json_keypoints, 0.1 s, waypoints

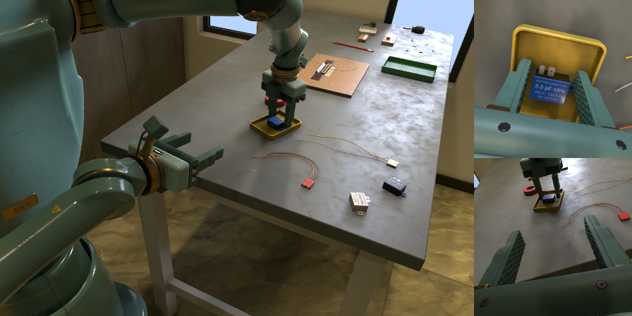R 343 258 935, -4 98 -17, 100 4 0, 66. L 305 600 821, 0 2 -100, 98 -22 0, 47. Camera 728 -144 1322, -48 64 -60, 78 62 3
{"right": {"points": [348.3, 139.6, 955.6, 300.3, 255.8, 934.5, 386.0, 259.5, 934.8]}, "left": {"points": [304.5, 598.5, 940.5, 337.4, 593.2, 820.4, 272.0, 607.7, 820.6]}}

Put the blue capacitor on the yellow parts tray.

{"right": {"points": [348.8, 139.7, 955.8, 301.3, 256.2, 935.2, 387.1, 259.6, 935.4]}, "left": {"points": [304.4, 599.2, 939.9, 336.3, 593.5, 820.0, 273.0, 607.6, 820.0]}}
